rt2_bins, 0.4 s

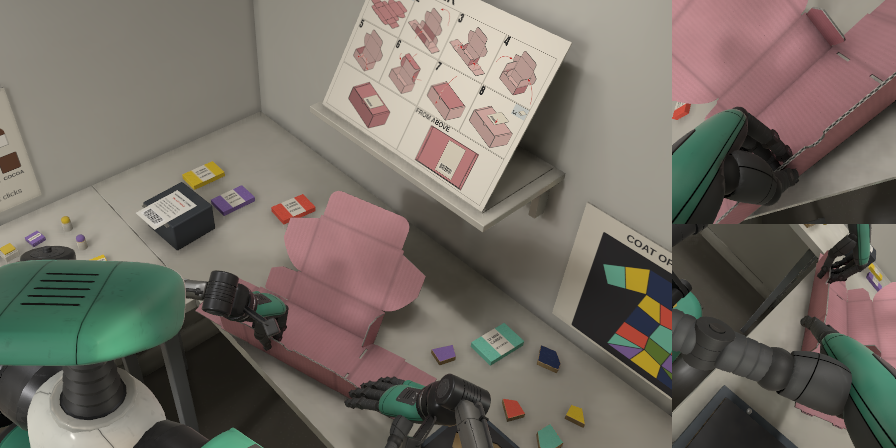R 409 -239 863, 1 -4 -100, 10 99 -4, 96, tips 122 1 31, 27 144 96, 4 153 102, -18 145 97, -40 123 85. L 451 74 847, -9 0 -100, -99 8 9, 0, tips 16 -40 124, 21 -52 125, 3 -51 123, -12 -49 120, -28 -51 109. Base. Camera -201 -534 1972, 60 42 -68, 57 -82 0

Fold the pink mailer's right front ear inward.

0 129 135 92 128 127 147 0 128 128 128 128 128 128 128 128 128 128 128 128 128 128 128 128 128 128 128 128 128 255 128 128 128 128 128 128 128 128 128 128 128 128 128 128 128 128 128 128
